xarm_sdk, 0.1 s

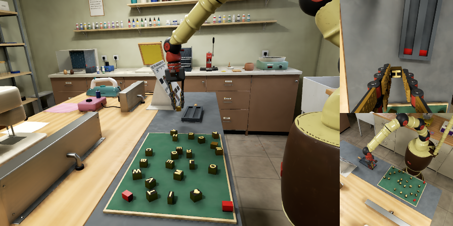R 678 -166 99, -7 -1 -100, -92 -38 7, 23. Base. Camera 246 771 400, 43 -84 -32, -89 -45 -4
arm.set_servo_cartesian([678.3, -165.7, 98.8, 176.0, 1.0, -67.5])
arm.set_gripper_position(151)
base.move(0.0, 0.0, 0.0)

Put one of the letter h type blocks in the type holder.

arm.set_servo_cartesian([685.3, -234.0, 97.9, 173.9, 0.5, -70.5])
arm.set_gripper_position(114)
base.move(0.2, -0.2, 0.0)
